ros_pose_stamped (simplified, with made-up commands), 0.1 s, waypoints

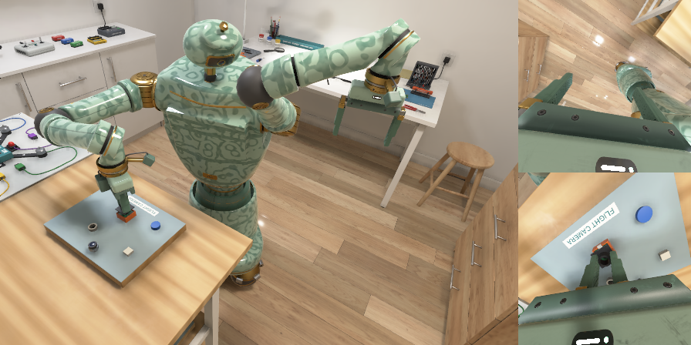R 522 -102 71, 0 1 -100, 60 80 1, 21. L 338 459 328, 0 0 -100, 0 -100 0, 110. Base. Camera 1012 351 694, -76 -14 -63, -26 96 9
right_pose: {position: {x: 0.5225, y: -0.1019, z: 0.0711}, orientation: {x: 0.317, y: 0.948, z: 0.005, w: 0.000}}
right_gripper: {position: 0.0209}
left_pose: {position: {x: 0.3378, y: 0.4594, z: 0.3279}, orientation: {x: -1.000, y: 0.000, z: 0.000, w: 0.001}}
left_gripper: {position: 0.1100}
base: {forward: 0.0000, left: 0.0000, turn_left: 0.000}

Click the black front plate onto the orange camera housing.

right_pose: {position: {x: 0.5229, y: -0.1019, z: 0.0623}, orientation: {x: 0.315, y: 0.949, z: 0.004, w: 0.000}}
right_gripper: {position: 0.0110}
left_pose: {position: {x: 0.3380, y: 0.4594, z: 0.3277}, orientation: {x: -1.000, y: 0.000, z: 0.000, w: 0.001}}
base: {forward: -0.0002, left: 0.0000, turn_left: 0.000}
